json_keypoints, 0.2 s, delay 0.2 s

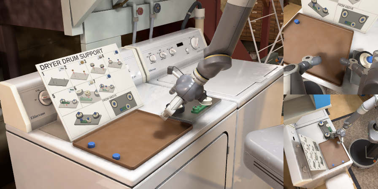R 556 191 79, 45 45 -77, 74 -68 4, 51, tips 0 -38 160, 30 124 157, 0 36 162, -30 124 157. Camera -501 694 579, 88 -34 -35, -37 -93 -3
{"arm": {"points": [502.3, 137.4, 171.2, 530.3, 215.3, 77.2, 582.7, 167.2, 80.0], "thumb": [0.0, -38.3, 159.9], "index": [30.3, 124.5, 157.0], "middle": [0.0, 36.2, 162.2], "ring": [-30.3, 124.4, 157.2]}}

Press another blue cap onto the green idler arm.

{"arm": {"points": [481.2, 200.5, 173.4, 485.9, 284.4, 80.6, 550.6, 253.3, 83.5], "thumb": [0.0, -38.4, 159.9], "index": [30.3, 123.9, 157.7], "middle": [0.0, 37.0, 162.7], "ring": [-30.3, 124.5, 157.5]}}
